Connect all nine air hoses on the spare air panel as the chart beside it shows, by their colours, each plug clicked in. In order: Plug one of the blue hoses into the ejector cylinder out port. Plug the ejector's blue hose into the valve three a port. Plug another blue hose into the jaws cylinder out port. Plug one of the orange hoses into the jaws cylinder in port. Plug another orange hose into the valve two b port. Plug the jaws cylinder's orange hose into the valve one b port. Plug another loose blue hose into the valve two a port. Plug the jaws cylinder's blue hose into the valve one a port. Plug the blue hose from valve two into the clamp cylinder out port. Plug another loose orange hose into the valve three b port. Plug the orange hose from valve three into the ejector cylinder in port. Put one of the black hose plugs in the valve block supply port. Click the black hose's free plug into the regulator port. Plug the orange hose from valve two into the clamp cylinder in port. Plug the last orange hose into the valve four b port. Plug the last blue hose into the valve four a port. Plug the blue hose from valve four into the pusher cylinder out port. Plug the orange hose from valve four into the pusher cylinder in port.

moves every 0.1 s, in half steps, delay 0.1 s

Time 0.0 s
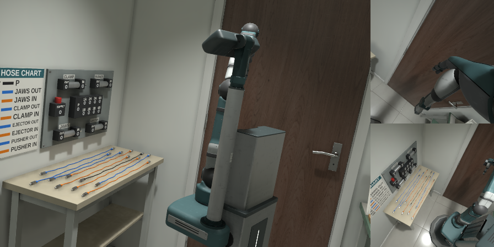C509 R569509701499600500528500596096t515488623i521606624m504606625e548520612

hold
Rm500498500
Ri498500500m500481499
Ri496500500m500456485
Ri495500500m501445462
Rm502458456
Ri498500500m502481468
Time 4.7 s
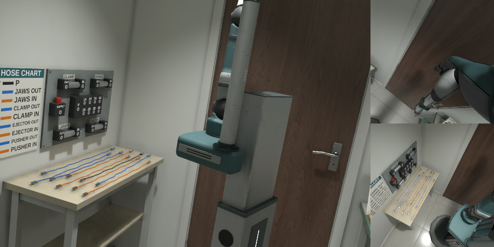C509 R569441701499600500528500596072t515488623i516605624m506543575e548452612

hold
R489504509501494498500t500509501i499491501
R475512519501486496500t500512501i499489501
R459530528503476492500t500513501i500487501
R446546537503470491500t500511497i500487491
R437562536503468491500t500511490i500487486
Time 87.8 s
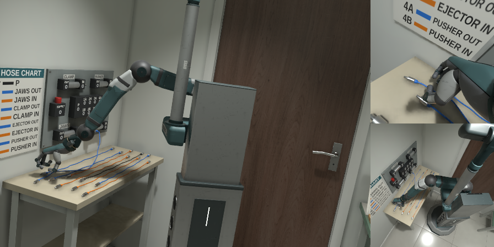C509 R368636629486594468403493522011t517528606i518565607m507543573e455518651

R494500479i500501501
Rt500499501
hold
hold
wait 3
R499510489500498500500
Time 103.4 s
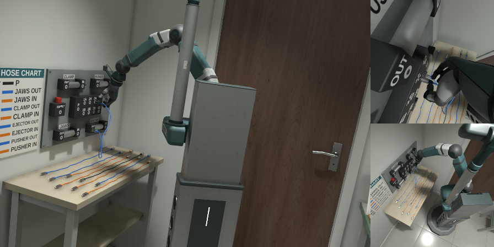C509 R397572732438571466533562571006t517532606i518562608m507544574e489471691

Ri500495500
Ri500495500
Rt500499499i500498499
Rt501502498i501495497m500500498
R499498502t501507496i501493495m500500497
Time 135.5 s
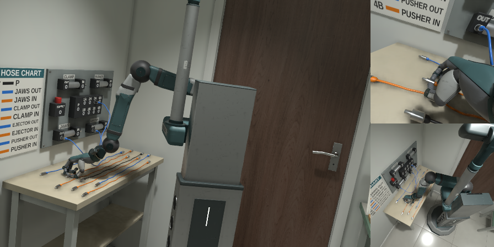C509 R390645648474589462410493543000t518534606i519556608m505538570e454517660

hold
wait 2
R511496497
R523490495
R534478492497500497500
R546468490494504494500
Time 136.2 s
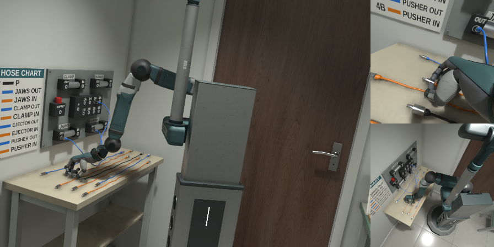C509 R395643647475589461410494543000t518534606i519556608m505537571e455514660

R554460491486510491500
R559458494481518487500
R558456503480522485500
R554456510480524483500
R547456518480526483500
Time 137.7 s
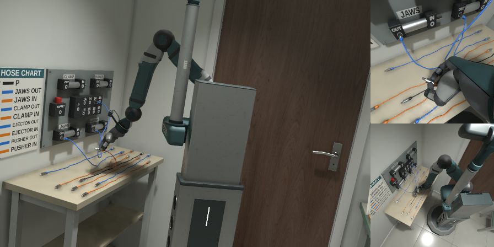C509 R417615669463574444468546583000t518534606i519556608m505537571e474480672

R486486554488532492500
R482488553488532492500
R480490552488532492500
R476490553489532490500
R475490551489532490500
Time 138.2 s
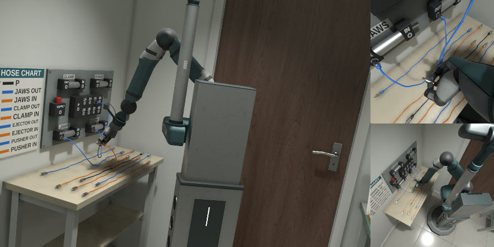C509 R411611683452571449498558582000t518534606i519556608m505537571e476479678

R471490549488532492500
R466492550488532492500
R463494549489530490500
R458496545490526492500
R459498535495518496500
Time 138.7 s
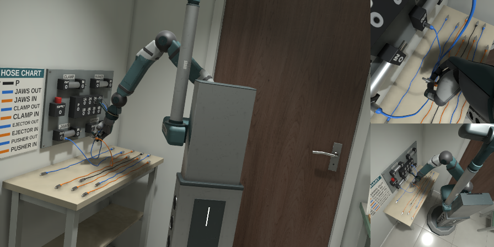C509 R401610696444571456526565572000t518534606i519556608m505537571e474482683

R464496526498510499500
R480498515
R494498506500502500500
hold
hold
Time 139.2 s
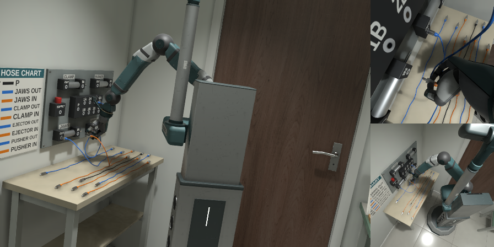C509 R395609700443570458530566569000t518534606i519556608m505537571e472485684

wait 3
R489502503499502502500
R475506506500506506500
R467508510499506508500
R466506512500506506500
R474502508501504504500
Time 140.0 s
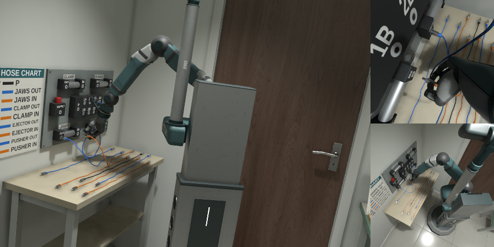C509 R390610702438568460530567568000t518534606i519556608m505537571e470489685

R483500507
R490500505
R492500504
R495500503
R495498503
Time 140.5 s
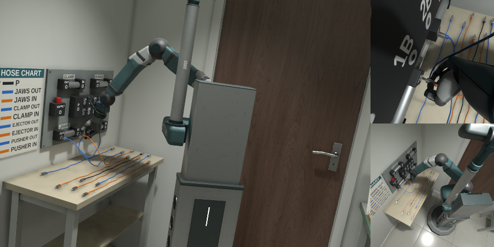C509 R386611703437567461530567568000t518534606i519556608m505537571e468491686

R495498503
R495498503
R496500501
hold
hold
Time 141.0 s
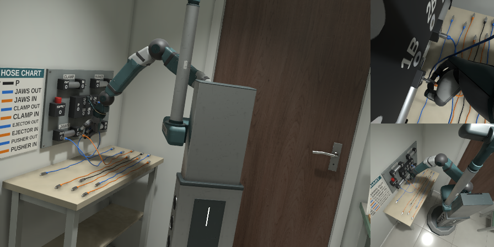C509 R385610703437567461529567568000t518534606i519557608m505537571e468491686

hold
R497498501t500501500i500497499m501506503
R497498503t500509496i501492495m501506502
R494498504t502516491i503485490m501503500
R491498503t503522486i504480485m500500497
R488498504i505480486m500500497
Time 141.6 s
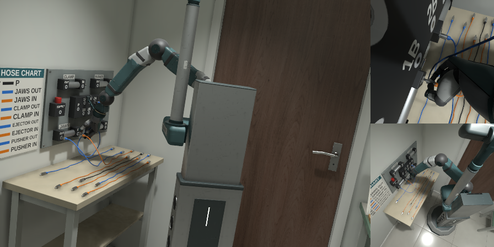C509 R384610704437567461529567568000t517534606i518557608m506542573e468491686

R488498504m500500497
R490498505m500500497
Rt504521487m500500497
R496500501
R500500500m500500497
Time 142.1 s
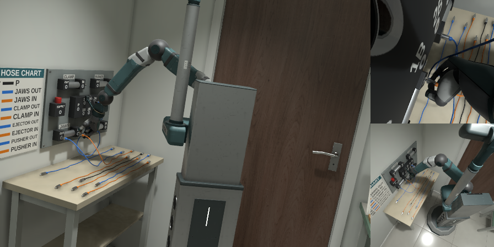C509 R383610704437567461530567568000t516535606i518557609m506542568e468492686

hold
R500500500
Rm500501498
Rt504520488i505481486
Rt503514493i503487492
Rt501505498i501495498m500499501
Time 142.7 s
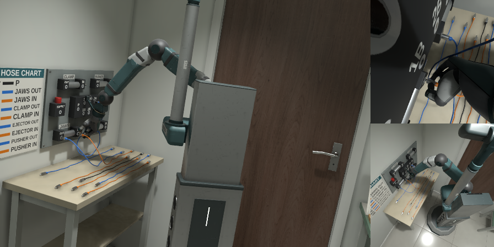C509 R383610704437567461529567568000t517535606i518557609m506543564e468491686

R500500500t500499500i500501500
Rt500496501i500503500
Rt500495501i500505500
hold
Rt500499499i499504500m500500501
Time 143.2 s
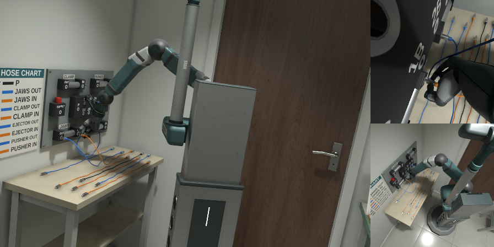C509 R383610704437567461529567568006t517530607i518561609m506542565e468491686

Rt500501499i499502499m500501505
Rm500500506
Rm500501506
R502500501t501501500m500501505
R509500499
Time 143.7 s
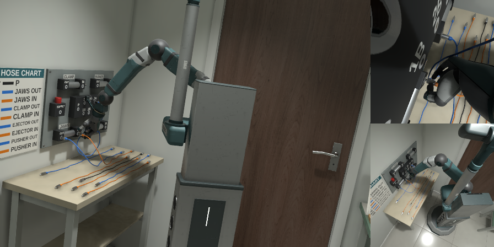C509 R383610704437567461529567568007t517531607i518563608m506542571e468491686

R514500496i500499500
R516500495
R515500494
R509502497
R505502497
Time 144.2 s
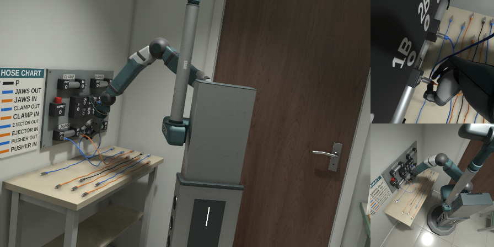C509 R387610703437567461529567568007t518531607i518563608m507543574e469490685

hold
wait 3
Rt500504500i501495500
R499500497
Rt500504500i501495500
Ri501495500
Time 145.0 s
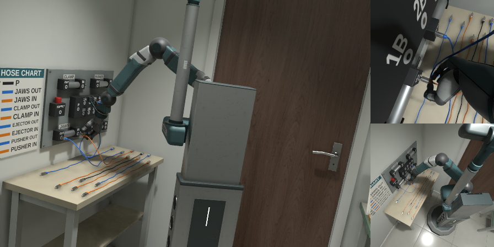C509 R387611702437567461529567568002t518534607i519559608m507543574e469490685

Rt500499499i500498499
R499498502t500502497i500495497m500500498
R497496501t501507495i501493495m500500497
R497496503t501508495i501493495m500500497
R495498503t501510496i501492496m500500497
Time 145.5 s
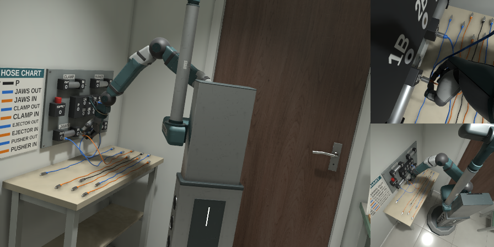C509 R387610703437567461529567568000t517534606i519556607m507543572e469490685

R494498504m500500497
Ri502491496m500500497
Rm500500497
hold
R493498502m500500497
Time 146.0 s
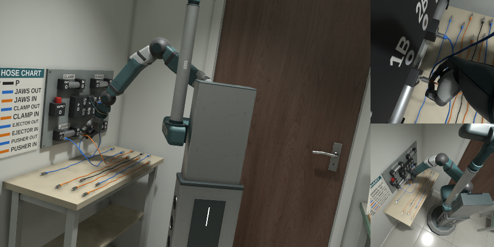C509 R387610703437567461530567568000t517536606i519556608m507543567e469490685

hold
hold
Rt503508496m500501498
R491498501t503511494i501488493
R489498503t503515491i502484489
R484496503m500501499
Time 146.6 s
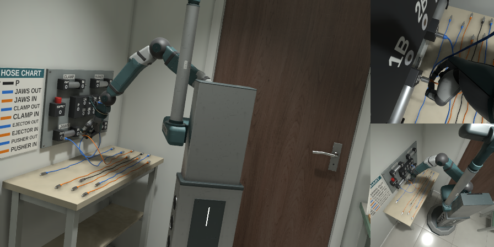C509 R387611703437567461530567568000t518536606i522557608m507544563e469490686

R480494504t502516491i500483489
R480494504
R480494504
hold
R484496503501500503500
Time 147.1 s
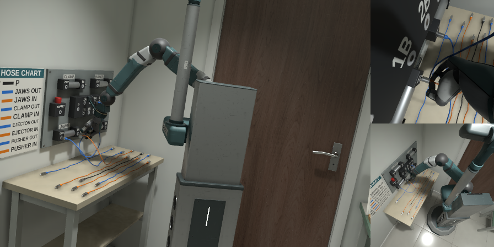C509 R386610703437567461530567567000t515537605i519557608m507545563e468490686

R489496503
hold
hold
R487496502
hold
R484494503
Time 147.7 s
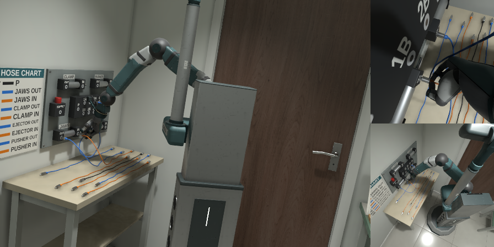C509 R386610703437567461530567567000t515537605i519557608m507545563e469490686

R480494504
R475492504
R478494503
R478492503
R478494503
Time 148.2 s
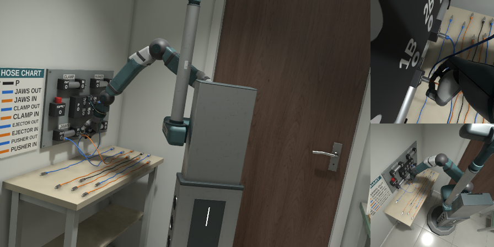C509 R385610703437567461531567567000t516537605i518557608m507545563e468491686

R478498503
R478500503
hold
R480500504
R481500506
R480498508
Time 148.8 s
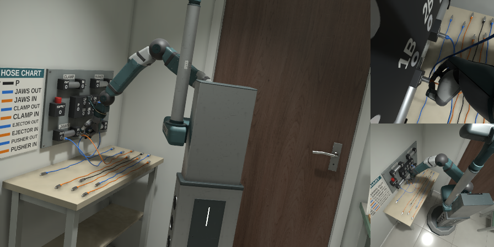C509 R385610703437567461530567567000t516537605i519557608m507545563e468491686

R480496508
R480492508
R482494504
R482496502
R487498502
R489498501
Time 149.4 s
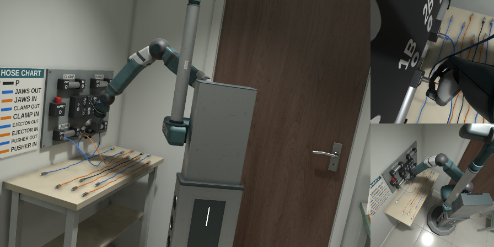C509 R385610703437567461530567567000t515537605i518557608m507545563e468491686

hold
R491498503
hold
hold
R498498499t503514492i503485490
R508498496t504512493i503486491
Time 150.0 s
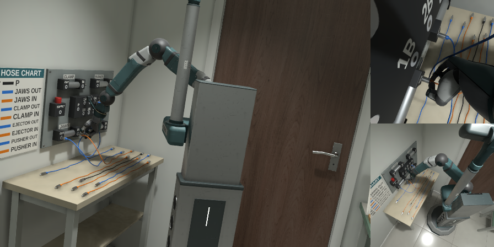C509 R386610703437567461530567567000t516537606i519556608m507545563e469490686

Rt503511494i503487493
Rt502510494i502489493
Ri502489494
Rt501510495i502490494
R504500499t500507496i500492495
